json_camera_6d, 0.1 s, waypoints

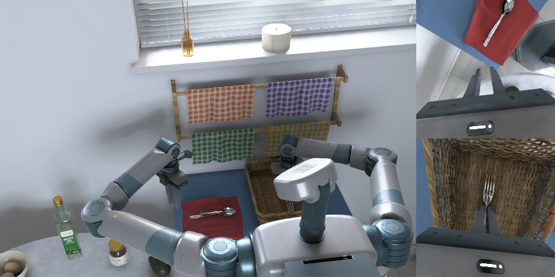R 329 239 1938, 5 81 58, -99 9 -5, 6. L -130 249 1780, 5 81 58, 71 38 -59, 26. Base. Camera 1364, -5 -81 -58
{"right": {"position": [0.329, 0.239, 1.938], "rotation": [0.095, 0.576, -0.812, -0.994, 0.095, -0.050], "gripper": 0.006}, "left": {"position": [-0.130, 0.249, 1.780], "rotation": [0.699, -0.443, 0.561, 0.713, 0.379, -0.590], "gripper": 0.026}, "base": [0.000, 0.000, 0.000]}

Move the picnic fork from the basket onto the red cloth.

{"right": {"position": [0.321, 0.186, 1.900], "rotation": [0.105, 0.575, -0.811, -0.993, 0.097, -0.060], "gripper": 0.000}, "left": {"position": [-0.131, 0.249, 1.779], "rotation": [0.695, -0.443, 0.566, 0.718, 0.379, -0.584], "gripper": 0.026}, "base": [0.000, -0.001, 0.000]}
